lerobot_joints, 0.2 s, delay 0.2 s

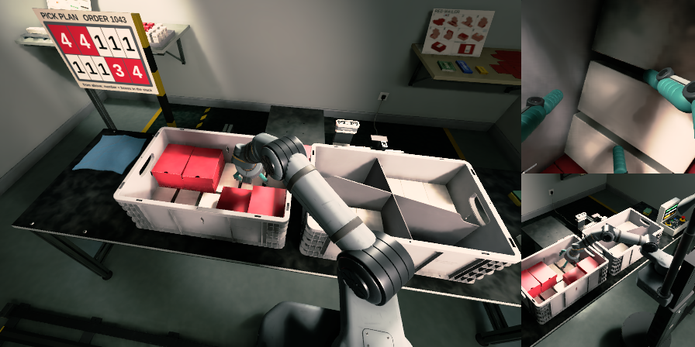R joints 0 -45 71 65 -55 33 -76, 701 335 76, 51 2 -86, -41 -87 -26, 116. Torso joints 739. Base. Head 10 49. Camera 17 182 871, 65 12 -75, 17 -98 0
{"j1.pos": 0.0, "j2.pos": -44.6, "j3.pos": 71.3, "j4.pos": 65.1, "j5.pos": -55.0, "j6.pos": 32.6, "j7.pos": -75.7, "grip.pos": 91, "t1.pos": 739.0, "forward.pos": 0.0, "left.pos": 0.0, "turn_left.pos": 0.0, "pan.pos": 10.0, "tilt.pos": 48.6}

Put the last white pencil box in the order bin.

{"j1.pos": 0.4, "j2.pos": -45.6, "j3.pos": 64.6, "j4.pos": 69.9, "j5.pos": -53.1, "j6.pos": 34.6, "j7.pos": -78.5, "grip.pos": 91, "t1.pos": 739.0, "forward.pos": 0.0, "left.pos": -0.2, "turn_left.pos": 0.0, "pan.pos": 10.0, "tilt.pos": 48.6}
